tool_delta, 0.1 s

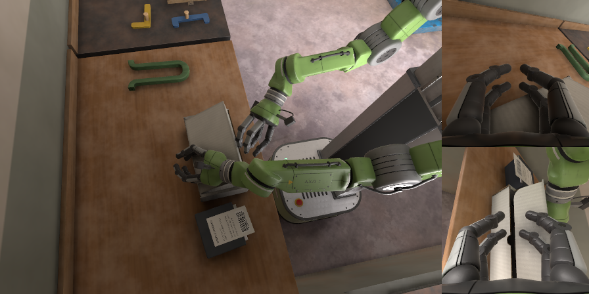R 103 700 283, -45 47 -76, -61 -78 -12, 34, tips 18 -25 147, 18 25 147, -18 14 144, -18 -25 147. L -86 717 240, -80 51 31, 20 -26 94, 13, tips 19 15 147, 18 -15 146, -18 -15 146, -18 15 147. Base. Camera 803, 3 93 38, 100 -3 0

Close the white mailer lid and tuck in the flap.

R497484505502501501500t500500500i500500500m500508502r500499500 L499502497500516508501t500500500i500500500m500501500r500500500 B500500500
